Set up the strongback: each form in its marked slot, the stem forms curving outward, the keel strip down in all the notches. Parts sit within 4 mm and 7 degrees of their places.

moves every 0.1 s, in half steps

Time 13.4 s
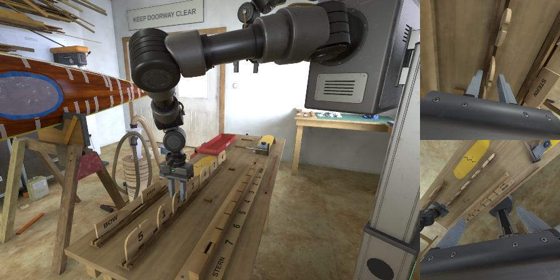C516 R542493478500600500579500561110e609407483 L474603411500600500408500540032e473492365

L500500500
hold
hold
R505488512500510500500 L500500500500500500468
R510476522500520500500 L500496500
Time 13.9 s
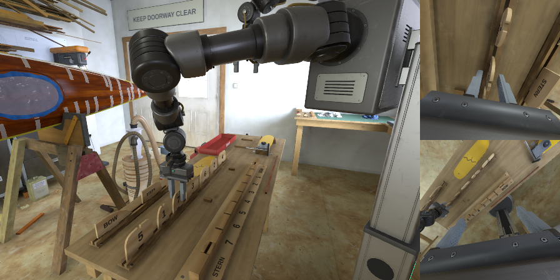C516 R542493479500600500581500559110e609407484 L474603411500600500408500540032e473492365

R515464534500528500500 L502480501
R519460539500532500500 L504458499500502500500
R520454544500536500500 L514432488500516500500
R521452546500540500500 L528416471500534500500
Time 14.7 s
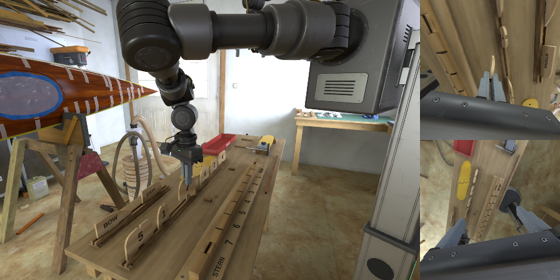C516 R549474496500600500599500512110e618402487 L486581398500600500440500580005e477482346

R514464536501530498500 L567478427500586500500
R512470529501524498500 L566490428498584499500
R507482517 L566502428499584497500
R503494505502504501500 L564514428501582498500
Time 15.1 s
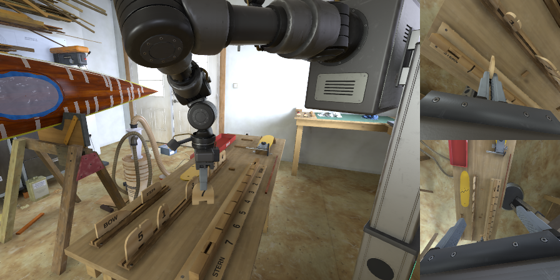C516 R552468502500600500600500495110e619400486 L500579383500600500497500600005e483481332

L558536436500574500500
R500500500500500500500 L547554450500560500500
L528554471500536500500
L509544490
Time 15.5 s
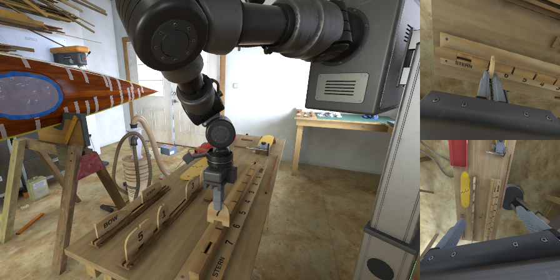C516 R552468502500600500600500495110e619400486 L509587372500600500537500593005e486483326

R499502502 L500526500500504500500
hold
hold
hold
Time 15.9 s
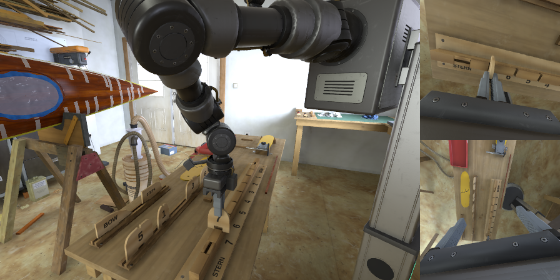C516 R551468502500600500600500495110e619400486 L509591372500600500540500592005e486484327

hold
L500500500
L500502500
hold
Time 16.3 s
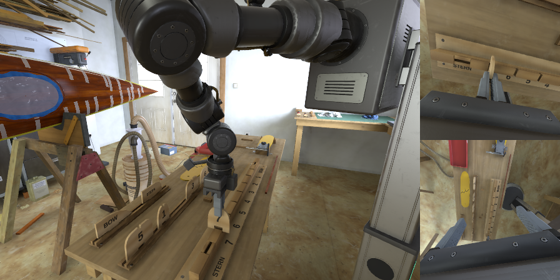C516 R552468502500600500600500495110e619400486 L509591372500600500540500592005e486484327

L500506500
L501508498
L503510499
L502510501
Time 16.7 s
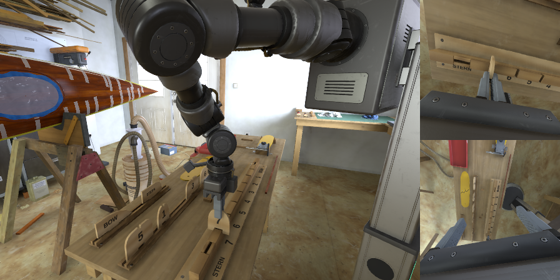C516 R552468502500600500600500495110e619400486 L509593372500600500540500592005e485484328

L499512502
L500512500
L500510500
L500508500
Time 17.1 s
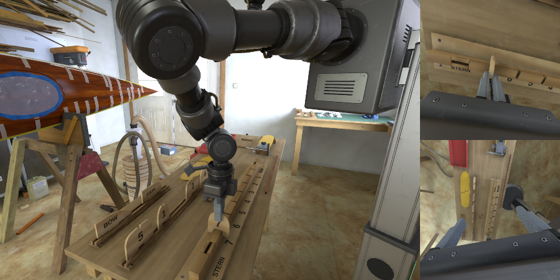C516 R552468502500600500600500495110e619400486 L509595372500600500540500592005e485486329

L500506500
hold
hold
L500500500500500500527
hold
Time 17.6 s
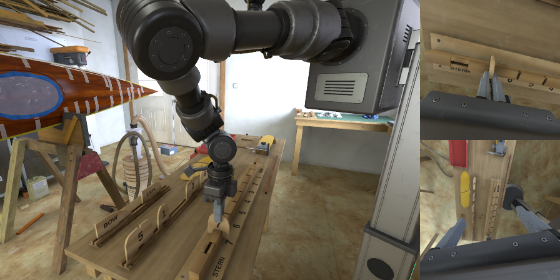C516 R552468502500600500600500495110e619400486 L509596372500600500540500592005e484486330

hold
hold
L502500501
hold
L502496501
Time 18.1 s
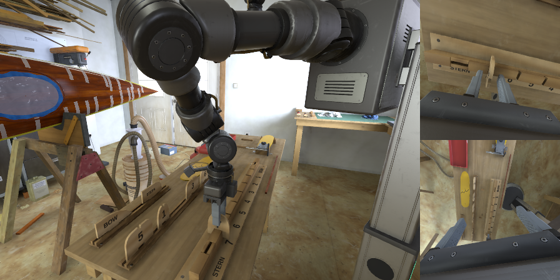C516 R552468502500600500600500495110e619400486 L509596372500600500540500592032e484486330

L500482500
L496464499500498500500
L484440499500486500500
L466426496500470500500
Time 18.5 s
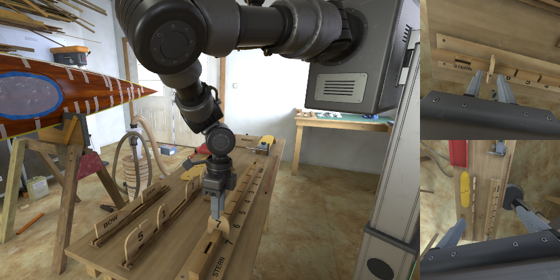C516 R551468502500600500600500495110e619400486 L508589372500600500536500593032e487483326

L438434491500448500500
L416452488500430500500
L403470489500420500500
L401484488498418499500e512498489
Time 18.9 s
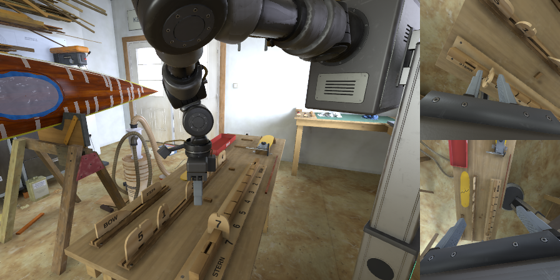C516 R552468502500600500600500495110e619400486 L492578370500600501492499600032e492478317

L403498489498420499500e500506500
L404506491500420500500
L405516489500420500500
L405526489499422502500
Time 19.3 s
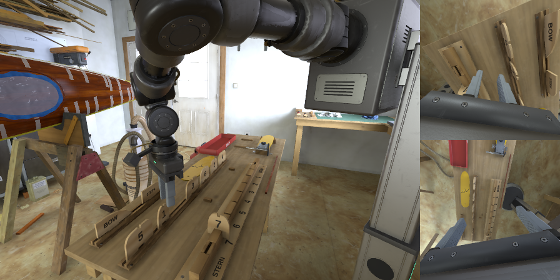C516 R551468502500600500600500495110e619401486 L475579368501600500444500583032e491479319

L407546488497424501500
L415564490499430502500
L444580493499452502500
L474586496499478502500
